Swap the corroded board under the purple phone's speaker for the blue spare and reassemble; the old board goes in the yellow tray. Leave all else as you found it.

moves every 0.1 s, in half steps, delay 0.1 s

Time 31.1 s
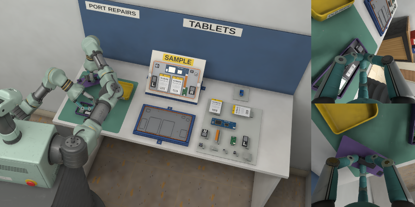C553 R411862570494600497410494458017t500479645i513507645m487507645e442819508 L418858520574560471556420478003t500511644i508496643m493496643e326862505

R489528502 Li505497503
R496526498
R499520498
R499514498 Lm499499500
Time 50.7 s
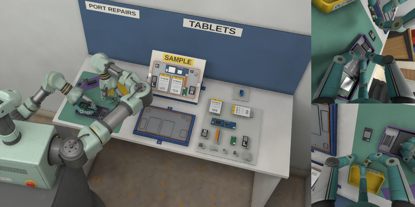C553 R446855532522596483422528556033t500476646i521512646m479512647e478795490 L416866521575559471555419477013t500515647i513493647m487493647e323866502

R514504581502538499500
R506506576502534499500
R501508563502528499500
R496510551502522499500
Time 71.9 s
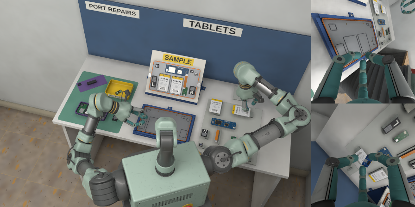C553 R604836509527596502404527490031t500478645i522511646m479511646e635794458 L480848495580560507560420506014t500515647i513493646m487492647e411858443

B504514494
B507522490
B509530486
B511536483
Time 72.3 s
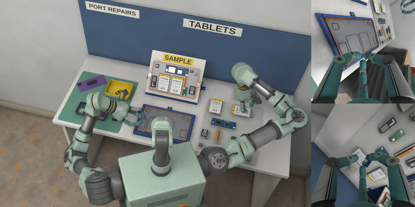C553 R599836507527596501404527493031t500478645i522511646m479511646e629793455 L475848496580560505560420504014t500515647i513493646m487492647e404858445

B513543480
B515549477
B517555475
B518560473
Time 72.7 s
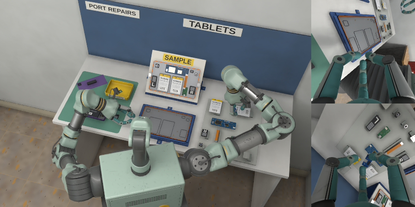C553 R586836501527596500404527499031t500478645i522511646m479511646e613793448 L462848498580560500560420500014t500515647i513493646m487492647e387858452

B520564470
B522567468
B523570467
B523573467
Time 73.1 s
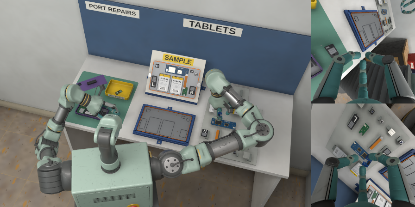C553 R567836494527596497404527507031t500478645i522511646m479511646e589793439 L443848502580560493560420495014t500515647i513493646m487492647e365858462

B523574466
B524574465
B524574465
B523573466
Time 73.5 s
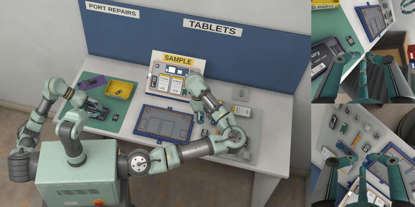C553 R545836488527596495405527516031t500478645i522511646m479511646e563794431 L423848508579560486559420489014t500515647i513493646m487492647e342858476

B522571468
B521567469
B520564470
B519560472
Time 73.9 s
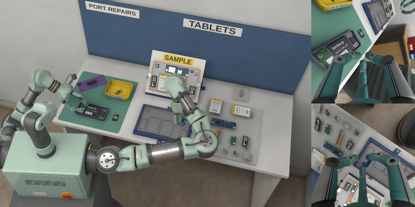C553 R525836485526596492407527525031t500478645i522511646m479511646e537794426 L405848515577560479558420484014t500515647i513493646m487492647e321858491

B518555474
B516550477
B513544480
R501498497 B511537483
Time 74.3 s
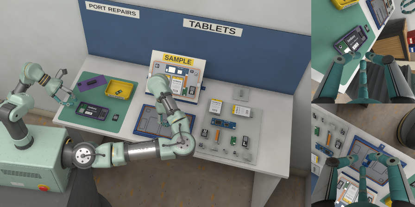C553 R510836484526596491409527531031t500478645i522511646m479511646e518794424 L391848523575560473557420480014t500515647i513493646m487492647e307858504

B509529486
B507522489
B504515493
hold
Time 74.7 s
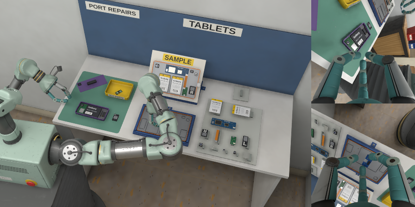C553 R502836484525596490410527534031t500478645i522511646m479511646e509794424 L386848526575560471556420478014t500515647i513493646m487492647e300858510

hold
hold
hold
hold
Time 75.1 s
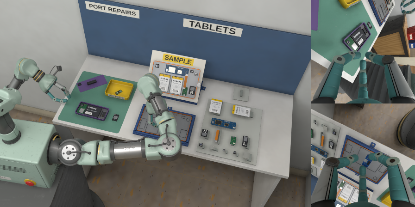C553 R503836483525596490410527534031t500478645i522511646m479511646e508794424 L386848525574560471556420478014t500515647i513493646m487492647e300858510

hold
hold
hold
hold
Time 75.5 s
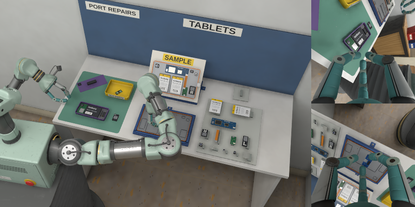C553 R502836484525596490410527534031t500478645i522511646m479511646e508794424 L385848526574560471556420478014t500515647i513493646m487492647e300858510

hold
hold
R484504505 L512504497
R468510512 L529508494
R445514521 L555514490
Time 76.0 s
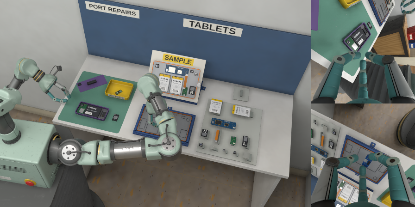C553 R502836484525596490410527534031t500478645i522511646m479511646e508793425 L387848526574560471556420478014t500515647i513493646m487492647e301859510

R427514530500498500500 L573514486
R407512540 L593516484e577508496
R393512548 L601520481e586508492
R384510551 L599528482e583512487
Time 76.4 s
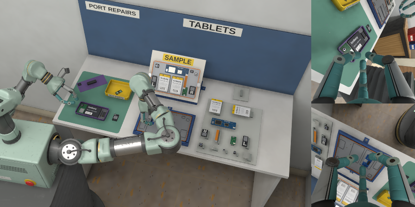C553 R490839489525596490410527533031t500478645i522511646m479511646e507789435 L399851524574560471556420478014t500515647i513493646m487492647e312860509

R382512552 L587534485e570512484
R381512551501498502500 L565540489e551516481
R381512551 L546540491
R381514551 L525536492
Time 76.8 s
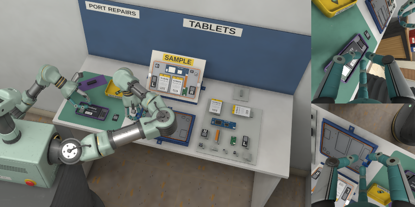C553 R471842498526596490410527533031t500478645i522511646m479511646e501783453 L413857522574560471556420478014t500515647i513493646m487492647e322862506

R384516551500498500500 L511530496
R384522551 L502522496
R386526550 L499522498
R389532548501498502500 L497520499
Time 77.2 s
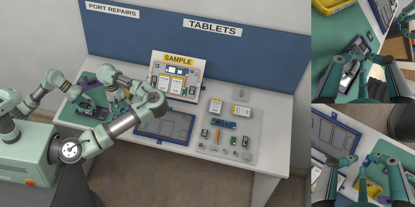C553 R452845507526596490409528532031t500478645i522511646m479511646e490780472 L416863521574560471556420478014t500515647i513493646m487492647e322864504

R397538546 L497520499
R412544539 L498518497
R430548531 L498518497
R451546520 L499520498
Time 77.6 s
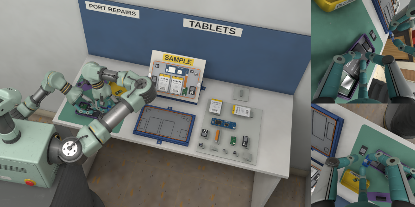C553 R436852515526596490409527531031t500478645i522511646m479511646e479783486 L416866521575560471556420478012t500515647i512494646m488494646e322866503

R468544512 L499522498
R483532506 L500520500i501495502m499495502
R492522502e495526510 Li502493503m498493503
R498510501e500522504 Li504492503m497492503
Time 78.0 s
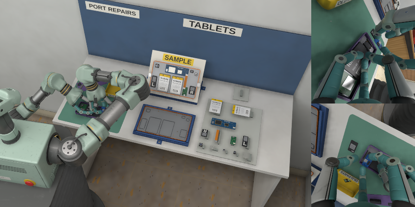C553 R430859517525596490409527531031t500478645i522511646m479511646e476787490 L415867521575560471555420478008t500515647i511499644m489500644e321866503

Re501514502 L502514499i505490504m496491504
R502500499 Li505489504m495490504
Li506488504m495489504
Li507487505m494488505
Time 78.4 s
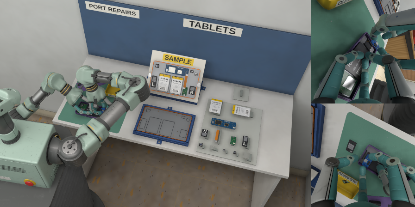C553 R430860517525596490409527531031t500478645i522511646m479511646e476789490 L415867521575560471556420478008t500515647i510500644m489500644e321866503

Li507486505m494487505
Li508485505m494486505
R500498500 Li508483505m493484505
R501498502 Li509482506m493483506
Li509481506m492482506
R501500502 Li510480506m492481506
Li510479506m492481506
